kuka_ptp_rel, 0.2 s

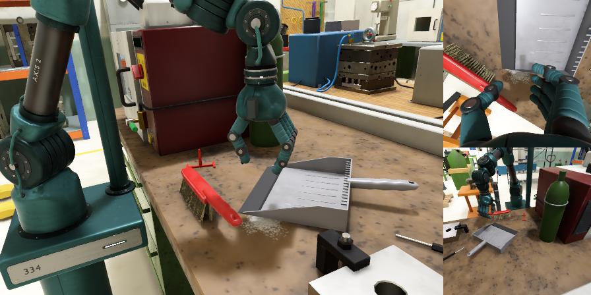R joints -52 22 98 0 59 7, 350 428 997, 0 0 -100, 70 71 0, 51, tips 0 -36 144, 35 34 146, 12 34 146, -12 33 147, -35 33 146. Camera 844 131 1244, -86 37 -36, 41 91 -6

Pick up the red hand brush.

PTP_REL {A1 2.06, A2 -1.71, A3 2.02, A4 -0.50, A5 -0.51, A6 -9.61}
GRIP(52.2)
